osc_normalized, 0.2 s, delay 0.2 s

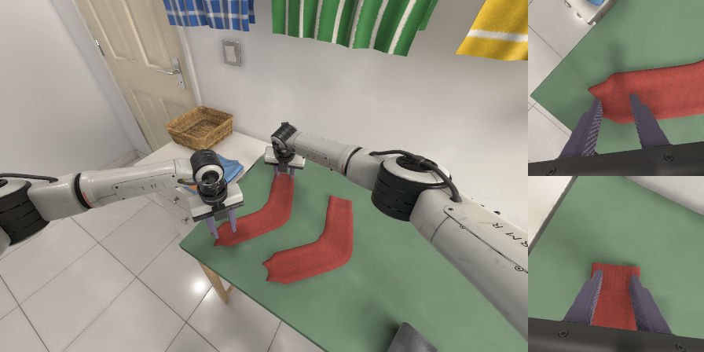R 694 -81 811, 39 -9 -91, -22 -97 0, 42. L 452 120 809, 0 0 -100, 40 -92 0, 43. Base. Head 0 45. Camera 152 0 1342, 71 0 -71, 0 -100 0

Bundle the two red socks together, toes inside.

[0.004, -0.002, -0.002, 0.000, 0.000, 0.000, 0.35, 0.000, 0.001, -0.005, 0.000, 0.000, 0.000, 0.32, 0.000, 0.000, 0.000, 0.000, 0.000]
